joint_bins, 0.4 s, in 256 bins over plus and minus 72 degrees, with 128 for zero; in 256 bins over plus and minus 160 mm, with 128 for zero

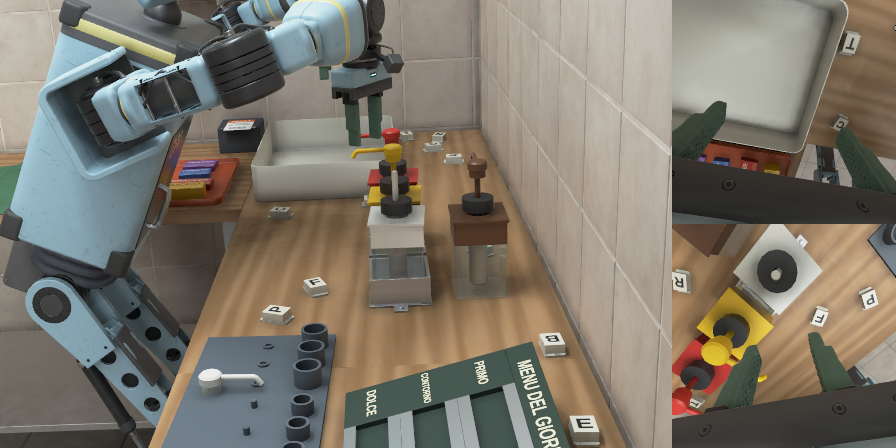R joints 136 43 -95 105 -73 95 -80, 471 -198 282, 0 0 -100, -60 -80 0, 48. L joints 123 78 -73 117 104 -111 41, 383 404 291, 0 0 -100, -2 -100 0, 110. Torso joints 426. Base. Camera 481 -1792 684, -4 94 -33, 100 2 -6

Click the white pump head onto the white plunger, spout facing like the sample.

131 157 119 152 123 124 168 112 128 128 128 128 128 128 128 255 127 128 128 128
